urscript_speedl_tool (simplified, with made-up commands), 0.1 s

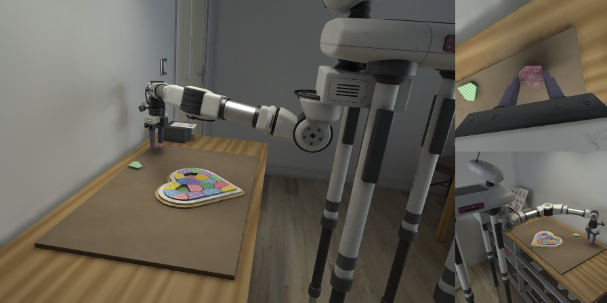R -269 451 1341, -1 100 -1, 35 1 94, 48. Base. Camera 1332, 2 33 94, 100 -7 0

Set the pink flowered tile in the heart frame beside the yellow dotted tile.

speedl(in_tool([-0.156, -0.140, -0.044, 0.01, 0.01, -0.66]), a=5)
rq_move(156)
set_base([0.000, 0.000, 0.00])
